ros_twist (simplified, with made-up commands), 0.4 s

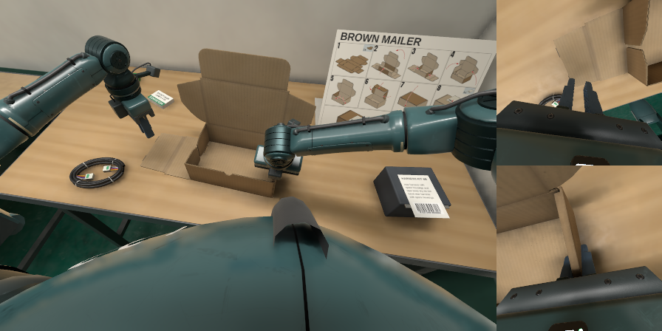R 480 -10 22, 37 -4 -93, -9 -100 1, 9. L 492 357 108, -1 -1 -100, -61 -79 1, 19. Base. Head 9 54. Camera 99 12 555, 58 9 -81, 16 -99 0

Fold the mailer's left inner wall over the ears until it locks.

right_twist: {linear: {x: 0.000, y: 0.000, z: 0.000}, angular: {x: 0.00, y: 0.00, z: 0.00}}
right_gripper: {position: 0.000}
left_twist: {linear: {x: 0.031, y: 0.102, z: -0.082}, angular: {x: 0.00, y: 0.01, z: 1.17}}
left_gripper: {position: 0.000}
cmd_vel: {linear: {x: 0.000, y: 0.000}, angular: {z: 0.000}}
head: {pan: 0.00, tilt: 0.00}
